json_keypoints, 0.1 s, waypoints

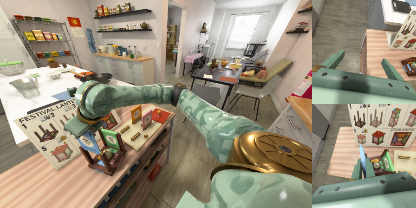R 520 -58 280, 56 30 -77, 47 -88 0, 11. L 466 372 293, 67 0 -74, 0 -100 1, 110. Base. Head -45 33. Camera 138 -63 572, 59 -59 -54, -71 -71 0
{"right": {"points": [452.3, -94.3, 372.7, 512.2, -44.6, 280.1, 526.9, -72.3, 280.0]}, "left": {"points": [385.3, 372.4, 382.1, 465.8, 306.8, 293.6, 465.5, 436.8, 292.5]}, "base": [0.0, 0.0, 0.000], "head": [-0.783, 0.574]}

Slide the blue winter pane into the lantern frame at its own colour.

{"right": {"points": [452.3, -93.1, 342.0, 512.4, -45.9, 248.4, 525.7, -71.5, 248.4]}, "left": {"points": [384.2, 371.9, 381.8, 465.9, 306.2, 294.5, 464.7, 436.2, 292.2]}, "base": [-0.3, -0.5, -0.001]}
